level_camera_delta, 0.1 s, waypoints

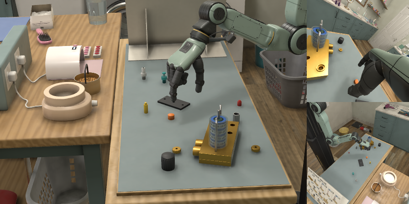R 81 686 1467, -1 100 -1, -81 -1 -59, 54, tips 20 6 149, 19 106 150, 8 52 89, -13 48 79. Base. Camera 808, -1 44 90, 100 3 0

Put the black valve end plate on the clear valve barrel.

R487504519501495500494t500505500i500495500m500501501r500500499 B501500500
